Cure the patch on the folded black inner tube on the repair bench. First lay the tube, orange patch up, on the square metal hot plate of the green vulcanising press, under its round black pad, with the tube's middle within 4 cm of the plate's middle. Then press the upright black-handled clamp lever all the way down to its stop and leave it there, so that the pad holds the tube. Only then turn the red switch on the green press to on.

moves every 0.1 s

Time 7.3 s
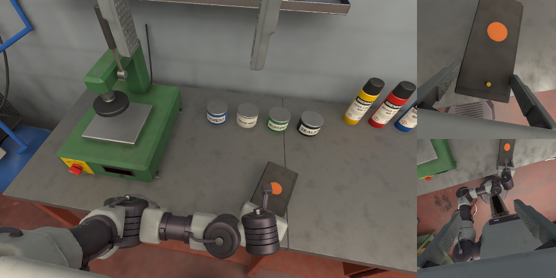C552 R496527296500600500598500482104e546464246 L540666315526583550588500453099e453626292

L451482530501490500500
L451483529501490500500
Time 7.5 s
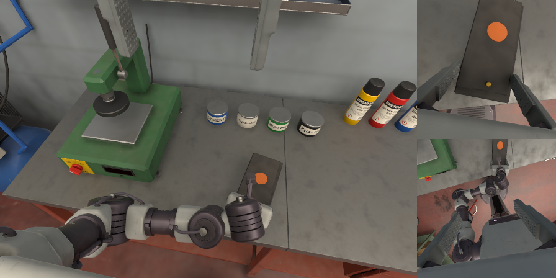C552 R496527296500600500598500482104e546463246 L530663321523583551591500459099e445625292

L451484529501490500500
L452484529501490500500
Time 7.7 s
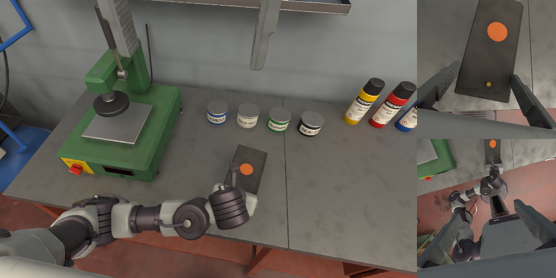C552 R496527296500600500598500482104e546463246 L522660325520583552593500464099e437625291

L452483530501490500500
L452483530501491500500
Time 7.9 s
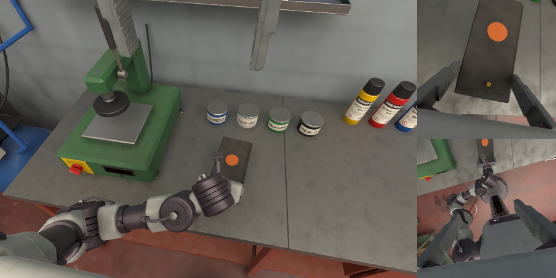C552 R496527296500600500598500482104e546463246 L510656334516583554596500472099e431626289

L452483529501491500500
L452483529501490500500
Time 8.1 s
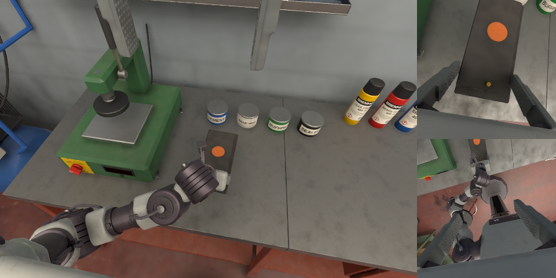C552 R496527296500600500598500482104e546464246 L499653339513583554598499478099e427627284

L452482530502490501500
L452483530502490501500
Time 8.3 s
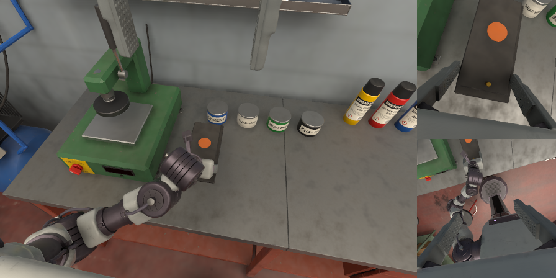C552 R496527296500600500598500482104e546464246 L489650346508583556599500485099e424627281

L451483530501490500500
L455484527501491500500
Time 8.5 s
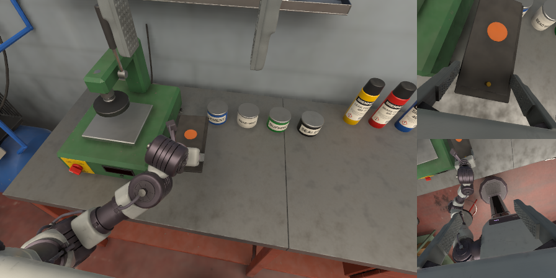C552 R496527296500600500598500482104e546463246 L479646352505583555600499492099e423628279

L472489516501494501500
hold
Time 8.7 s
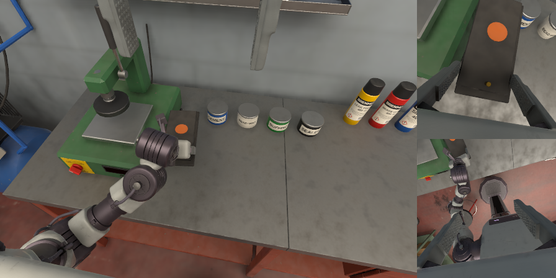C552 R496527296500600500598500482104e547463246 L474645355503583556600500496099e423628278

hold
hold
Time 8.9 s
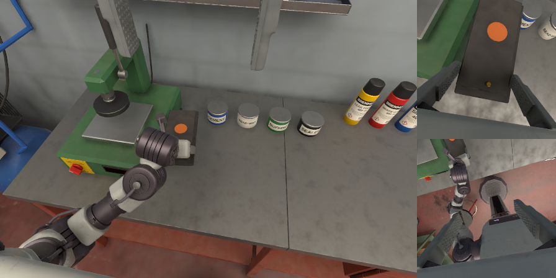C552 R496527296500600500598500482104e547463246 L474645355502583556600500496099e423628279

hold
hold
hold
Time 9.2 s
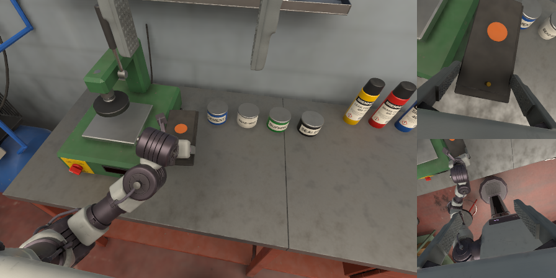C552 R496527296500600500598500482104e546463246 L474645355502583556600500496099e422628279

L501498499e499498502
L502498499502500500500e498497503
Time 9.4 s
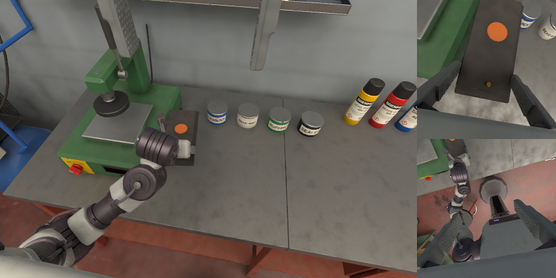C552 R496527296500600500598500482104e546464246 L474645355502583556600500496099e422628279

Le499499502
hold
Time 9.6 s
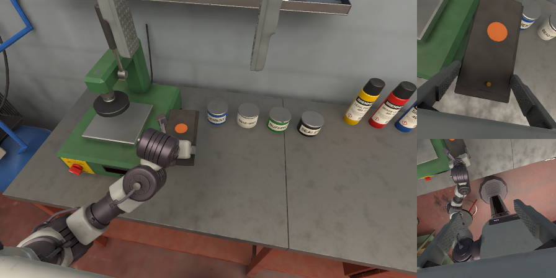C552 R496527296500600500598500482104e546463246 L474645355502582557600501496099e421627280

hold
L481498510500496500500
